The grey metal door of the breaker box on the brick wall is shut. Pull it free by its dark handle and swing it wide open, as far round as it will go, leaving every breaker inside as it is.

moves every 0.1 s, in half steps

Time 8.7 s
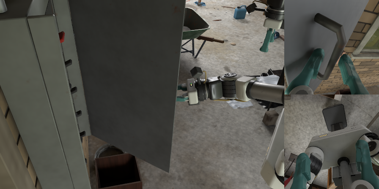C537 R605599443500600500555500584072e668589469 L518624409402521507507500600024e617593347

L549494498500504500500e500528449
L577492488500510500500e499558406
L576488462500518498500e506592378
L557484439499526496500e515622372
L526484427499532496500e516640389
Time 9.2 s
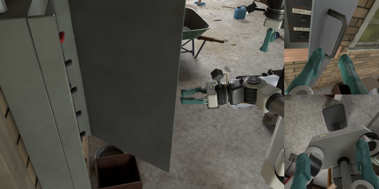C537 R605599444500600500555500584072e668589469 L532621402404522518519500598024e618611323

L496486427499536496500e505644415
L471490438500538498500e484640442
L456494456500538502500e465624466
L444498475501538504500e454592487
L438502496501534504500
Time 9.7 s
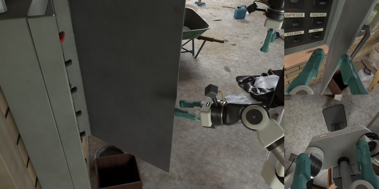C537 R605599443500600500555500584072e668589469 L525620388416523549550499586024e613643309

L440504528501526506500
L450506557501514504500
L471508577501504504500
L492510589501496504500
L514514597501490504500
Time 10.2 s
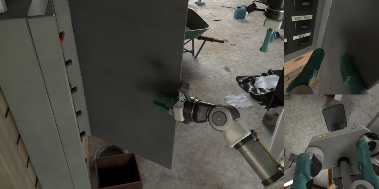C537 R605599443500600500555500584072e668589469 L513622401422520559560500580024e598642314

L523518602501486504500
L517518607501488504500
L504520609503492505500
L487522609
L475522607501500504500
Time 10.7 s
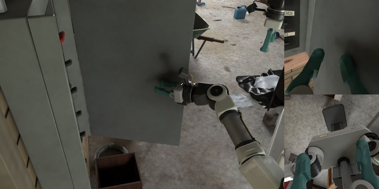C537 R605599443500600500555500584072e668589469 L514628429417517553553500585024e580637328

L466522605501500506500
L459522600503502505500
L452524593503502505500
L444524587503502505500
L434526579503500505500
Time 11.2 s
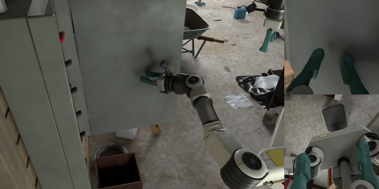C537 R605599443500600500555500584072e668589469 L501635454417512554554500584024e564639351

L423528571503500505500
L416528560503500505500
L412530550504500507500
L414530540504498507500
L418530531503498505500
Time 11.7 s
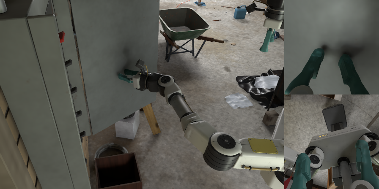C537 R605599443500600500555500584072e668589469 L479643470416507554554500584024e558647373

L425528521505498505500
L429530514506496507500
L437530503504494507500
L443528489503494505500
L451520477503494504500
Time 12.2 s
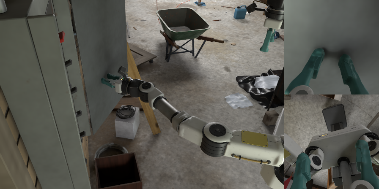C537 R605599444500600500555500584072e668589469 L461651474414501551551500586024e560654391

L457516468503492504500
L466508464502492502500
L475502466500494500500
L481498469500496500500
L486496470500496500500
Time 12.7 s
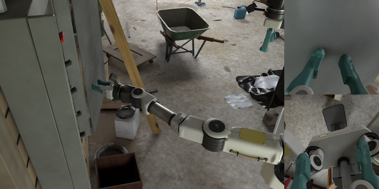C537 R605599444500600500555500584072e668589469 L452654468412500547547500588024e561655396

L491494473500496500500
L493494477500496502500
L493496477500496502500
L491496475502496500500
hold
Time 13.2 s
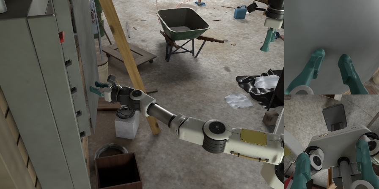C537 R606599444500600500555500584072e668589469 L451654464411500545545500589023e560655394

hold
hold
hold
L515500474500498500540
L542500465500498500540
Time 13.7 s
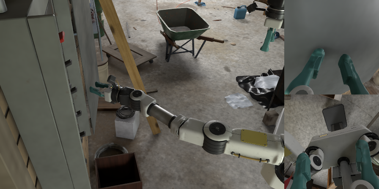C537 R605599444500600500555500584072e668589469 L452654462410500544544500590024e559656390

L572498461500500500540
L596494458500500500540
R510498500 L607492462500500500519
L600494468
L571498479
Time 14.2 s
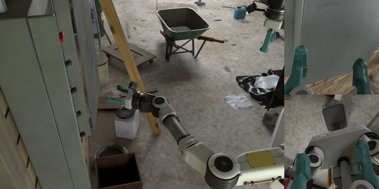C537 R605599443500600500555500584072e668589469 L473654452410500543543500590072e560659361

L533500491
hold
hold
R504498499 L504496499
hold
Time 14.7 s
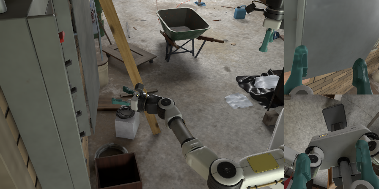C537 R604599443500600500555500584072e668589469 L477654451410500544544500590072e560660359

hold
hold
hold
hold
hold
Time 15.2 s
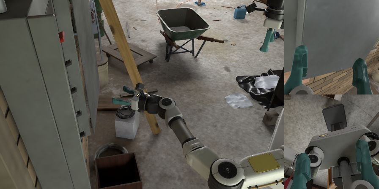C537 R605599443500600500555500584072e668589469 L477654450410500544544500590072e560660358

hold
hold
hold
hold
hold
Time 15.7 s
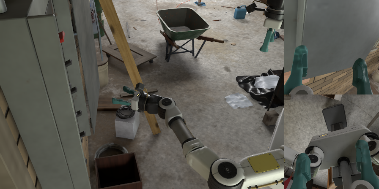C537 R605599443500600500555500584072e668589469 L477654450410500544544500590072e560660358

hold
hold
hold
hold
hold
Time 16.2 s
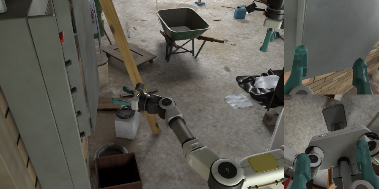C537 R605599443500600500555500584072e668589469 L477654450410500544544500590072e560660358

done
